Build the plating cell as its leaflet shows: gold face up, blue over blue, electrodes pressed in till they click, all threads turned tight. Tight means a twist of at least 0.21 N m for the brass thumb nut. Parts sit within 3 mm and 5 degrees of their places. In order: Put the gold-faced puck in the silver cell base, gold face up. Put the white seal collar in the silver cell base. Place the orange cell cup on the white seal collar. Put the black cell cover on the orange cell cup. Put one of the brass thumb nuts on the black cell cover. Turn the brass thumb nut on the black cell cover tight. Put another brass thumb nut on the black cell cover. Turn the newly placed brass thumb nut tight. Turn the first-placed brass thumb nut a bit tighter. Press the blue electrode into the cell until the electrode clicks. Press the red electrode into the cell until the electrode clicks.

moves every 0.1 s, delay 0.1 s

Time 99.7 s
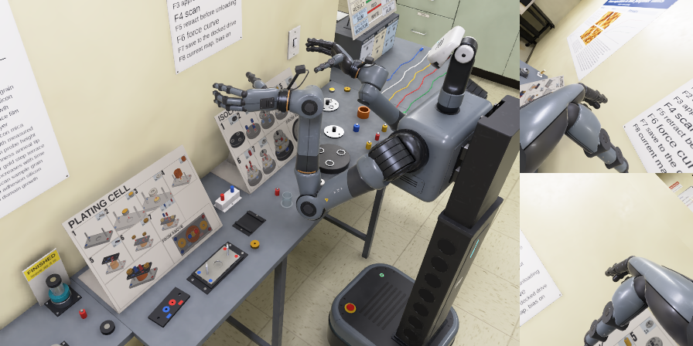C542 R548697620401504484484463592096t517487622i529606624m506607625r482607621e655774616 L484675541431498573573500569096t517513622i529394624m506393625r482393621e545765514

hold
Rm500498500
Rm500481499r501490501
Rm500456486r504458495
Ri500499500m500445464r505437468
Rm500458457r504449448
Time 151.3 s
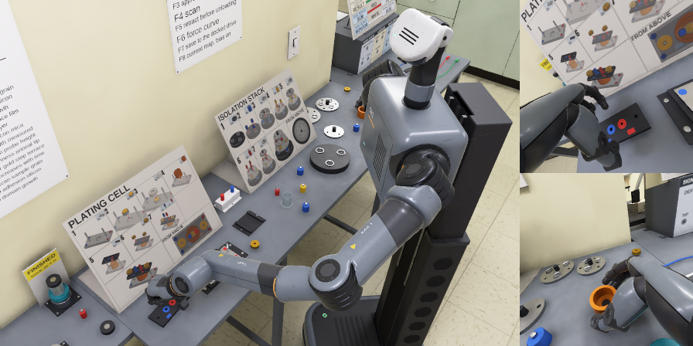C542 R613786671431564467457500590055t517510624i527581625m506582625r487540567e636723587 L440783436499600500590501457039t517491615i527416616m506456574r487460567e540703395

Rt500504500i500495500m500495500
Rt500504500i500495500m500495500
Rt500504500i500495500m500495500
Rt500499500i500499500m500499500
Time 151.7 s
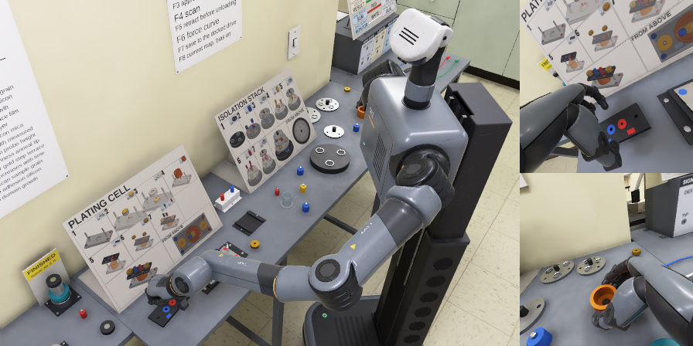C542 R613786671431564467457500590046t517514624i526576625m506577625r487540567e636723587 L440783436499600500591501457039t517491615i527416616m506456574r487460567e540703395

Rt500505500i500499500m500499500r500500499
Rt501511499i500497500m500497499r500500497
Rt501515498i500495499m500494498
Rt501513498i500494499r500500497
Rt501514498i499492499m500492498r500500497
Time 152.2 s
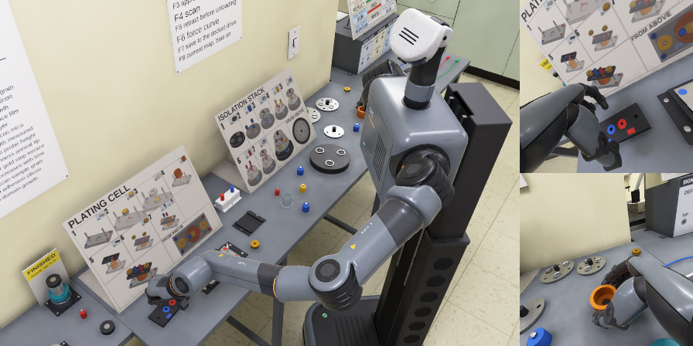C542 R613786671431564467457500590044t517516624i526575625m506576625r487540564e636723587 L440783436499600500591501457039t517491615i527416616m506456574r487460567e540703395

Rr500500497
Rr500500497
Rr500500497
hold
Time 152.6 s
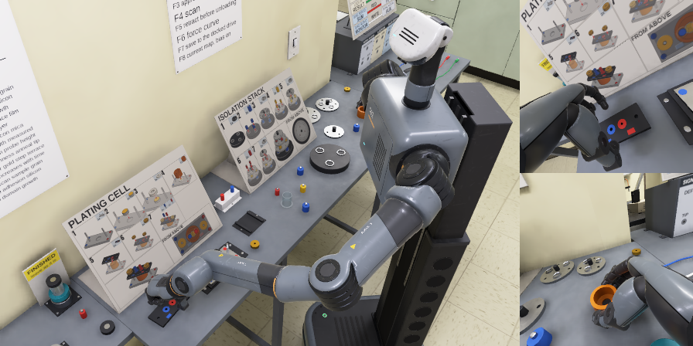C542 R613786671431564467457500590043t517516624i526575625m506576624r487540560e636723587 L440783436499600500591501457039t517491615i527416616m506456574r487460567e540703395

Rt500514498r500501498
hold
R500499500
R501494500t501514498r500501499
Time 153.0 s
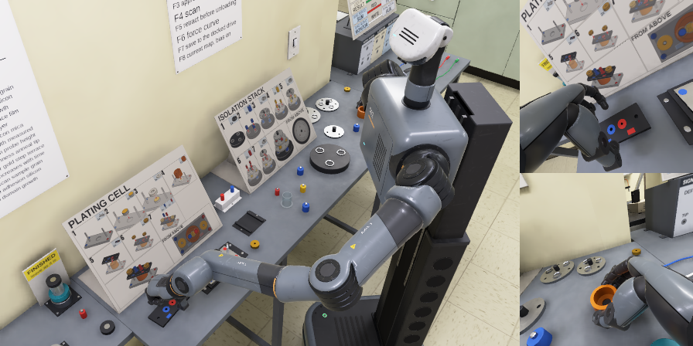C542 R612786671431564467457500590043t516516624i526574625m506576624r487541558e636723587 L440783436499600500591501457039t517491615i527416616m506456574r487460567e540703395

R499489498500499500500
R492484490500494500500e511496489
R485482479500489500500e514496486
R478482471500485500500
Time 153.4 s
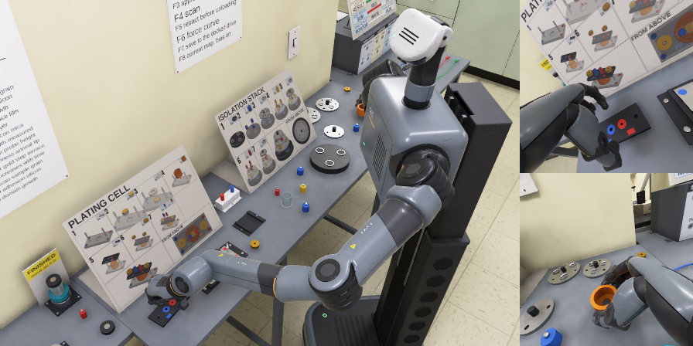C542 R609780666434565461449500586043t516515624i526574625m506576624r487542557e641722583 L440783436499600500591501457039t517491615i527416616m506456574r487460567e540703395

R474484466500483500500
R472485463500482500500
R472487462500481500500
R471488461500481501500
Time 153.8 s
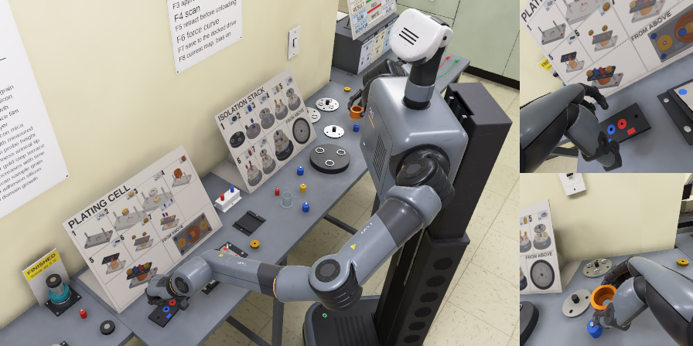C542 R598773650447565446428500570043t516516624i526574625m506576624r487542557e645721575 L440783436499600500591501457039t517491615i527416616m506456574r487460567e540703395

R469489460499482501500
R469491459499483500500e502504487
R469491459500483500500
R468492459500484501500
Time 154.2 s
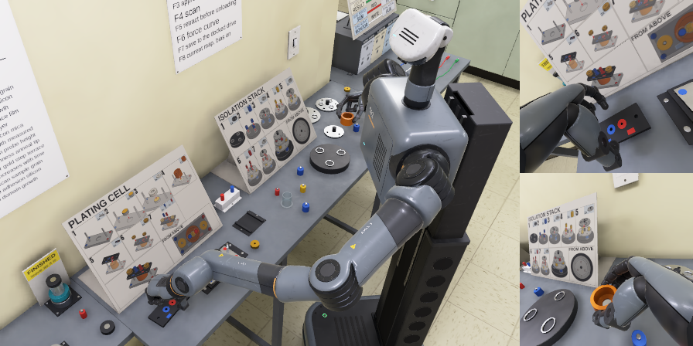C542 R585769631463565434413500549043t516516624i526574625m506576624r487542557e647722569 L440783436499600500591501457039t517491615i527416616m506456574r487460567e540703395

R468492459499484501500
R468493459499485500500
R468494459500486500500
R468494459500487500500
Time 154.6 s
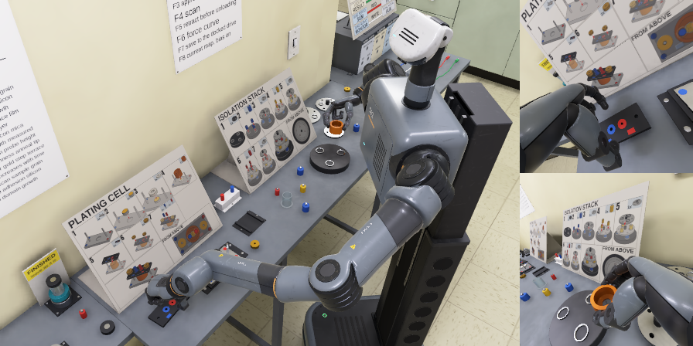C542 R571766613479565427404500528043t516516624i526574625m506576624r487542557e647723566 L440783436499600500591501457039t517491615i527416616m506456574r487460567e540703395

R468494459500487500500t503514498r500501499
R468495459499488500500
R467495459499489500500
R467495459500490501500
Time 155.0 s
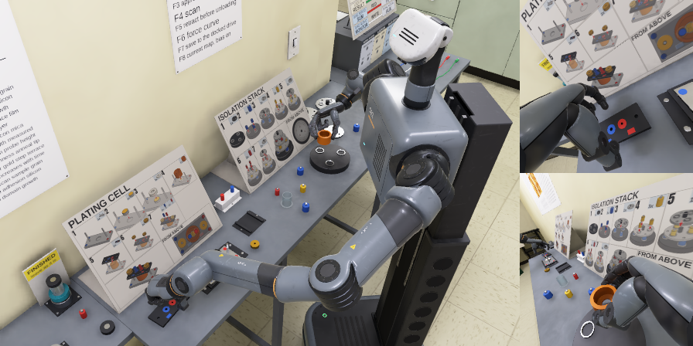C542 R557764594493564424400501509043t518515624i526574625m506576624r486543556e645725566 L440783436499600500591501457039t517491615i527416616m506456574r487460567e540703395

R468496459500491501500
R468496459500491500500
R467496459500492500500
R467497459500493500500t500514498
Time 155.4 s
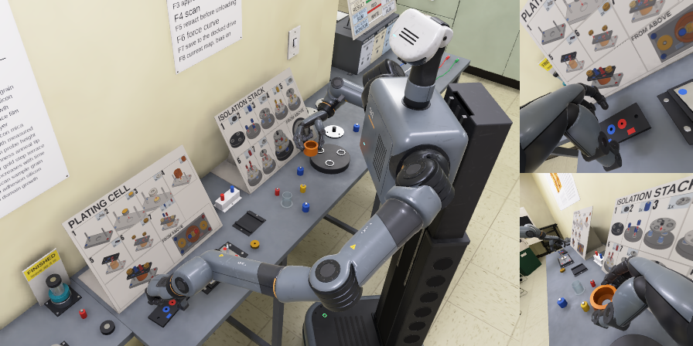C542 R544762576504564423400500495043t518515624i526574625m506576624r486543556e641729568 L440783436499600500591501457039t517491615i527416616m506456574r487460567e540703395

R467497460500494500500
R467497460500495501500
R467497459500495501500
R467497459500496500500
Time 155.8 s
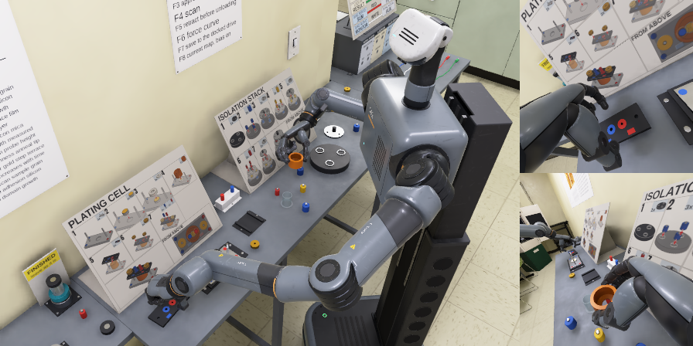C542 R529761557511564424401500486043t517515624i526574625m506576624r486543556e633735571 L440783436499600500591501457039t517491615i527416616m506456574r487460567e540703395

R467498460500497500500
R467498460e472517500
R467499460501499501500e470517496
R467499460
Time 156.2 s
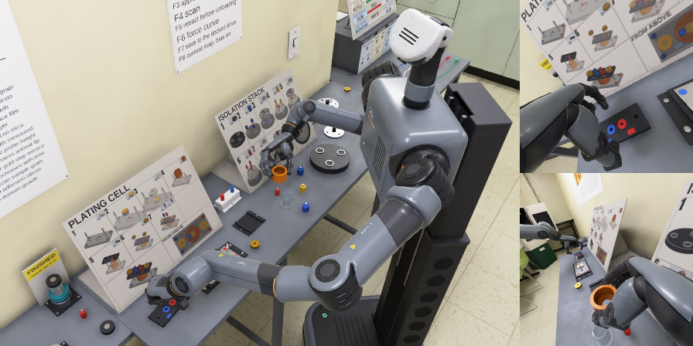C542 R515760539514564425402500482043t517515624i526574625m506576624r486543556e620742572 L440783436499600500591501457039t517491615i527416616m506456574r487460567e540703395

R467499460
R467500460500502500500
R467500460500503500500
R468500460500504500500
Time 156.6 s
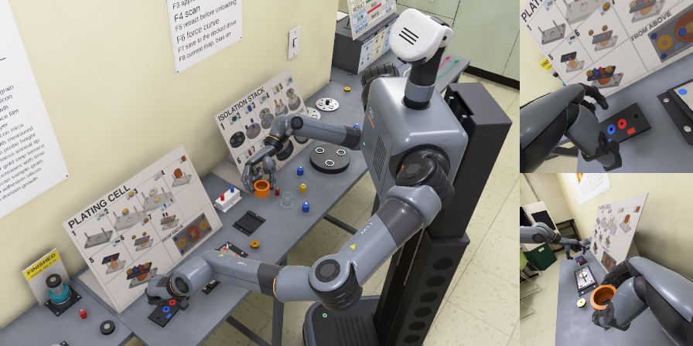C542 R500760521513564425401500483043t517515624i526574625m506576624r486543556e606749569 L440783436499600500591501457039t517491615i527416616m506456574r487460567e540703395

R468501460500505500500e470507493
R468502459500506501500e469505499
R468503460500507501500e469504497
R469503460500509500500e471503490
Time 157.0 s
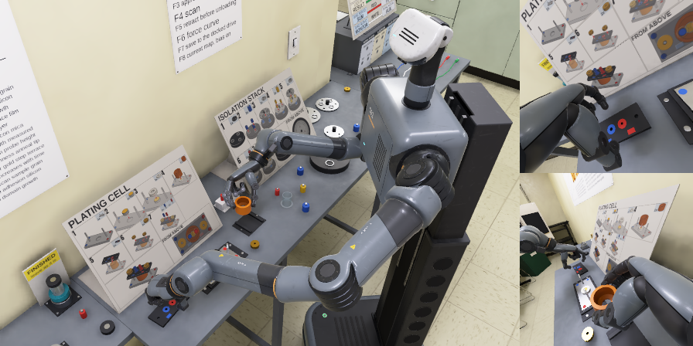C542 R486761503507565424400500491043t517515624i526574625m506576624r486543556e591751566 L440783436499600500590501457039t517491615i527416616m506456574r487460567e540703395

R470504459500510500500e472502488
R472506458500512500500e474502484
R476509457500515500500e480502477
R486513456500517501500e492502469
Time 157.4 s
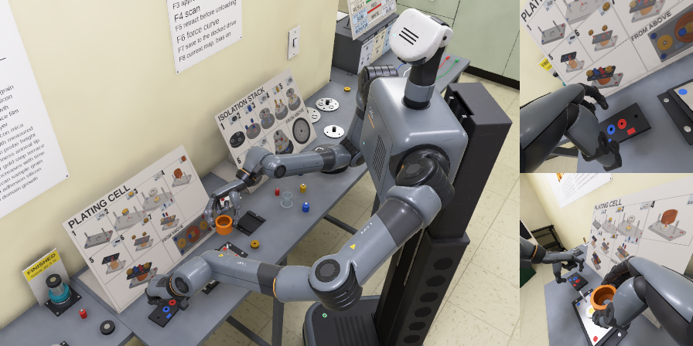C542 R474764485494565424400501508043t517515624i526574625m506576624r486543556e579752559 L440783436499600500591501457039t517491615i527416616m506456574r487460567e540703395

R495518458500517501500e501502467
R501526473499511501500e502501483
R503532489499505500500e500500502
R502529500e499500508
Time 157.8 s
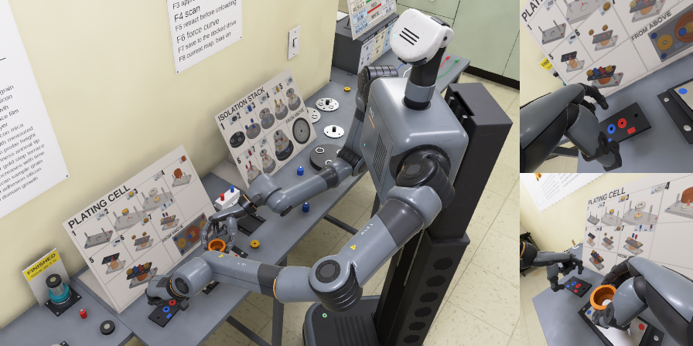C542 R473774472481565426403500524043t517515624i526574625m506576624r486543556e579752553 L440783436499600500591501458039t517491615i527416616m506456574r487460567e540703395

R500518502e498500506
R500509501
hold
hold
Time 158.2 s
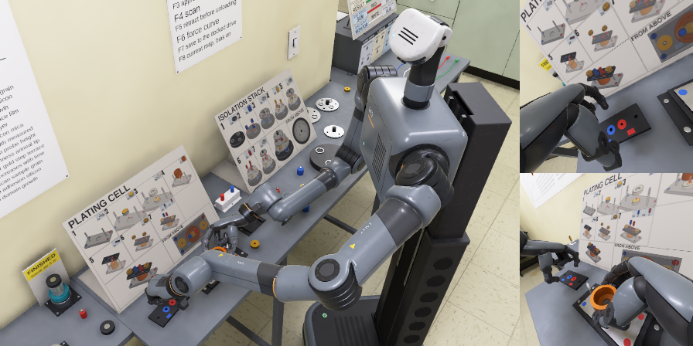C542 R473779472481564426403500525043t517515624i526574625m506576624r486543556e578752554 L440783436499600500590501457039t517491615i527416616m506456574r487460567e540703395

hold
R499502501e498499503
R498504501e496499505
R499506500e496499505
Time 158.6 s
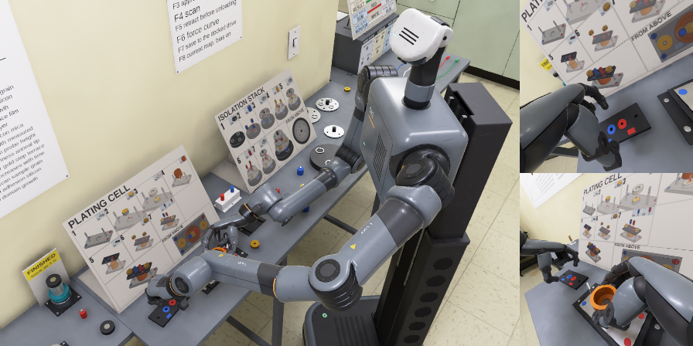C542 R472780473481564426403500525043t517515624i526574625m506576624r486543556e577752555 L440783436499600500591501457039t517491615i527416616m506456574r487460567e540703395

R500508499499500500500e496499505
R500507500e496499505
Re496500505
hold
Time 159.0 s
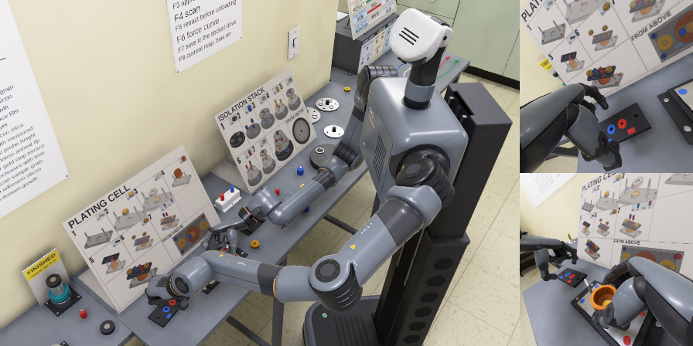C542 R472782473481564425403500525043t517515624i526574625m506576624r486543556e576752557 L440783436499600500590501457039t517491615i527416616m506456574r487460567e540703395

R500500500
hold
hold
Rt500511499i500494499m500494499
Rt500504500i500498500m500498500
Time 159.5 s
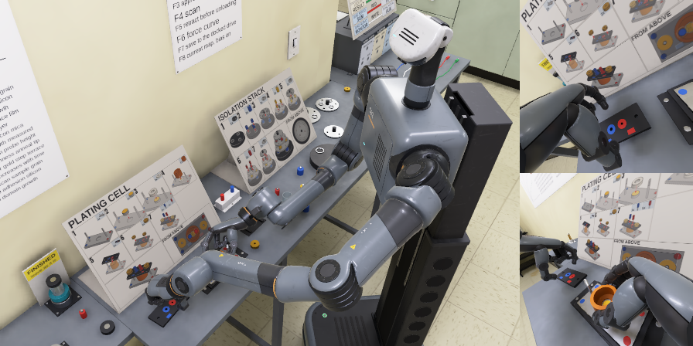C542 R472782472481564425403500525043t517515624i526574625m506576624r486543556e575752557 L440783436499600500591501457039t517491615i527416616m506456574r487460567e540703395

Rt500499500i500501500m500501500
Rm500501500
Rt500499500i500502500m500502500
Rt500498500i500502500m500502500
Rt500495500i501506500m500505500r500499501
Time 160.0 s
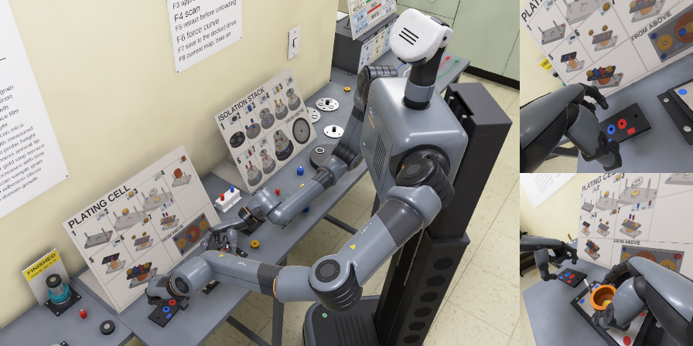C542 R472782473481564425403500525048t517513624i526576625m506578625r486543556e576752557 L440783436499600500591501457039t517491615i527416616m506456574r487460567e540703395

Rt500495500i501508500m500506500r500499505
Rt500498500r500497506
Ri500503500r500498507
Rr500499505
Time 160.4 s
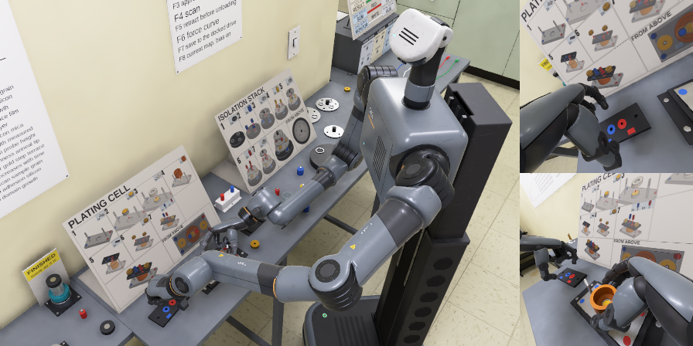C542 R472782473481564425403500525058t517509624i527584625m506584625r487541561e575752557 L440783436499600500591501457039t517491615i527416616m506456574r487460567e540703395

R501497503r500500504e498499506
R502493506e497498512
R503487511e499497517
R504481516e501497520
